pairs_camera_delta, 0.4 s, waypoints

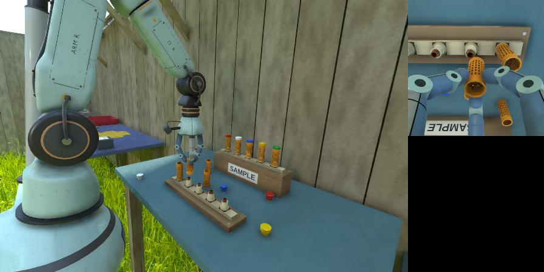R -48 80 650, -2 97 23, -19 -23 96, 18, tips 0 -18 146, 14 8 146, -15 8 146. Base. Camera 346, 2 -97 -22

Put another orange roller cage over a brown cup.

position x=-2 y=+8 z=-13 rotation rx=-0.5 ry=+0.0 rz=+0.0 grip=-15 thumb thumb_x=+0 thumb_y=+16 thumb_z=-8 index index_x=-18 index_y=-11 index_z=-11 middle middle_x=+21 middle_y=-12 middle_z=-13
